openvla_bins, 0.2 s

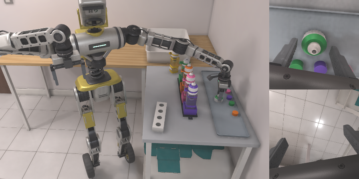R -282 -47 1001, 2 81 58, 92 -25 32, 110. L 529 38 1415, 2 81 58, 25 -57 79, 64. Base. Camera 903, -2 -81 -58

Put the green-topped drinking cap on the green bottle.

128 128 128 128 128 128 255 128 135 133 128 128 128 149 128 128 128
